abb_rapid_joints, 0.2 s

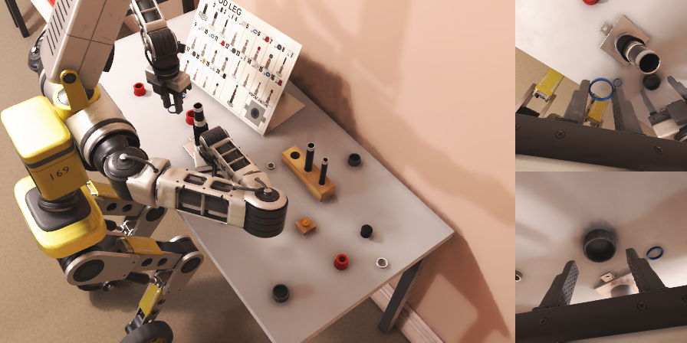R joints 93 58 -113 140 -110 60 -162, 298 -135 50, 11 26 -96, -92 38 0, 65. L joints 122 20 -100 124 -64 75 -59, 272 25 198, 0 0 -100, 38 -93 0, 31. Torso joints 270. Base. Camera -117 -929 1186, 35 51 -78, 82 -57 0
T_ROB_R: MoveAbsJ [92.9,57.5,-112.6,139.7,-109.7,60.4,-161.8], vmax, fine, tool0;
T_ROB_R: g_MoveTo 64.6;
T_ROB_L: MoveAbsJ [121.8,19.7,-100.0,124.4,-63.9,75.3,-59.3], vmax, fine, tool0;
T_ROB_L: g_MoveTo 30.6;
Set_torso [270.2];
Set_base [0.0,0.0,0.0];

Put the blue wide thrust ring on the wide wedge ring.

T_ROB_R: MoveAbsJ [92.9,57.5,-112.6,139.7,-109.8,60.4,-161.8], vmax, fine, tool0;
T_ROB_L: MoveAbsJ [122.1,17.8,-98.4,113.9,-60.9,80.5,-66.6], vmax, fine, tool0;
T_ROB_L: g_MoveTo 0.0;
